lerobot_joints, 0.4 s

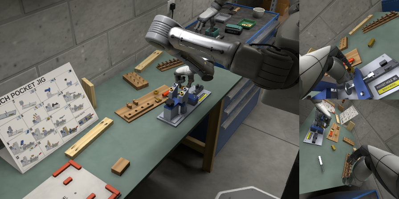R joints 59 88 -66 98 120 -49 -44, 609 -457 1057, 0 0 -100, 57 82 0, 51, tips 13 17 134, 25 85 136, 7 85 135, -11 44 71. L joints 95 21 -119 118 36 -70 136, 529 -67 938, 1 0 -100, -100 6 -1, 10, tips 15 -31 134, 17 -67 135, 7 -48 68, -11 -47 60. Torso joints 817. Base. Camera -51 1103 1806, 45 -67 -59, -83 -55 0
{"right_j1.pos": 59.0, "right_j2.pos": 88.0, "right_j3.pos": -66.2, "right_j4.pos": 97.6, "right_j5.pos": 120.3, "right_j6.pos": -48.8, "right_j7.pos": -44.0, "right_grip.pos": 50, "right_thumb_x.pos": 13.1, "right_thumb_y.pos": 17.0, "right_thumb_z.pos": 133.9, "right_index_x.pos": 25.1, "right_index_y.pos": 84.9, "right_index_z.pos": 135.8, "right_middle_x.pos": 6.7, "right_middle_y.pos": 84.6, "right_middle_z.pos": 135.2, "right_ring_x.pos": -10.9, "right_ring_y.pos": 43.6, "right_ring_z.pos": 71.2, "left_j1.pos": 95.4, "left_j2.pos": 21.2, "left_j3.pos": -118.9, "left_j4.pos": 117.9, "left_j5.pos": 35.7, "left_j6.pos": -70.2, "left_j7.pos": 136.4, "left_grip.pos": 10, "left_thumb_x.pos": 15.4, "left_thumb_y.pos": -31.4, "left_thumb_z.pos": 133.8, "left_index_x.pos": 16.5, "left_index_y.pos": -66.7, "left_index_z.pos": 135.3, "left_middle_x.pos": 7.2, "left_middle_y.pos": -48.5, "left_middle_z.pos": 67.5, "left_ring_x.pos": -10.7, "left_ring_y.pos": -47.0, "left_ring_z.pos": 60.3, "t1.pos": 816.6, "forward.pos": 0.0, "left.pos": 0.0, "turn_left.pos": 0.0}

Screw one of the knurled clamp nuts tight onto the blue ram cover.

{"right_j1.pos": 58.9, "right_j2.pos": 88.0, "right_j3.pos": -66.1, "right_j4.pos": 97.6, "right_j5.pos": 120.3, "right_j6.pos": -48.8, "right_j7.pos": -44.0, "right_grip.pos": 49, "right_thumb_x.pos": 13.0, "right_thumb_y.pos": 16.3, "right_thumb_z.pos": 133.9, "right_index_x.pos": 25.1, "right_index_y.pos": 84.8, "right_index_z.pos": 135.8, "right_middle_x.pos": 6.8, "right_middle_y.pos": 84.9, "right_middle_z.pos": 135.2, "right_ring_x.pos": -10.9, "right_ring_y.pos": 43.6, "right_ring_z.pos": 71.3, "left_j1.pos": 95.1, "left_j2.pos": 20.8, "left_j3.pos": -119.1, "left_j4.pos": 117.3, "left_j5.pos": 36.1, "left_j6.pos": -70.1, "left_j7.pos": 136.0, "left_grip.pos": 0, "left_thumb_x.pos": 17.2, "left_thumb_y.pos": -51.3, "left_thumb_z.pos": 127.3, "left_index_x.pos": 19.7, "left_index_y.pos": -46.8, "left_index_z.pos": 128.3, "left_middle_x.pos": 7.1, "left_middle_y.pos": -48.0, "left_middle_z.pos": 67.9, "left_ring_x.pos": -10.6, "left_ring_y.pos": -46.3, "left_ring_z.pos": 60.6, "t1.pos": 816.5, "forward.pos": -0.2, "left.pos": 0.1, "turn_left.pos": 0.0}
